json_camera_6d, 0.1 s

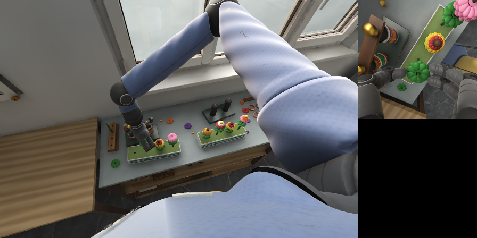R -191 126 814, -1 57 82, 64 63 -43, 47, tips 0 -35 159, 15 34 160, -15 34 160. Base. Head -15 55. Camera 1653, 0 -57 -82
{"arm": {"position": [-0.191, 0.126, 0.814], "rotation": [0.764, -0.527, 0.371, 0.645, 0.630, -0.433], "gripper": 0.047, "thumb": [0.000, -0.035, 0.159], "index": [0.015, 0.034, 0.160], "middle": [-0.015, 0.034, 0.160]}, "base": [0.000, 0.000, 0.000], "head": [-0.262, 0.960]}

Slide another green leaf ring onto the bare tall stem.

{"arm": {"position": [-0.191, 0.126, 0.814], "rotation": [0.764, -0.527, 0.371, 0.645, 0.630, -0.433], "gripper": 0.043, "thumb": [0.000, -0.033, 0.159], "index": [0.015, 0.033, 0.159], "middle": [-0.015, 0.032, 0.159]}, "base": [0.000, 0.000, 0.000], "head": [-0.260, 0.959]}
